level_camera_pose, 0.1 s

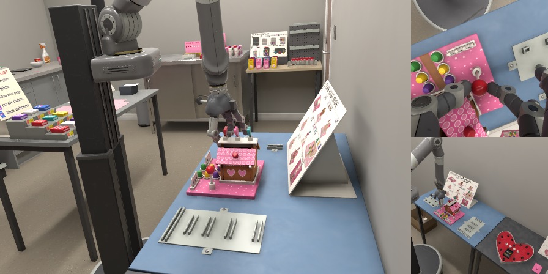R 30 438 1156, 4 100 6, 64 -7 77, 22, tips 0 -24 176, 30 95 176, 0 21 178, -30 95 176. Base. Camera 546, -3 34 94, 100 9 0
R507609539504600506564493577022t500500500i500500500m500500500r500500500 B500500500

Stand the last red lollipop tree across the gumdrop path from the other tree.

R507611539504600506564493577008t500509497m500486495
